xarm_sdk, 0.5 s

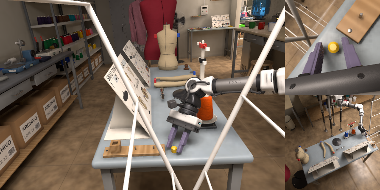R 927 -37 20, 53 31 -79, 50 -87 0, 34. Base. Camera 1159 506 467, -22 -90 -38, -96 27 -8
arm.set_servo_cartesian([927.2, -37.1, 20.4, -179.9, -37.9, 29.8])
arm.set_gripper_position(264)
base.move(0.0, 0.0, 0.0)

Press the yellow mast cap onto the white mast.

arm.set_servo_cartesian([927.3, -37.7, 20.0, -180.1, -37.9, 29.9])
arm.set_gripper_position(1)
base.move(0.1, -0.1, 0.0)
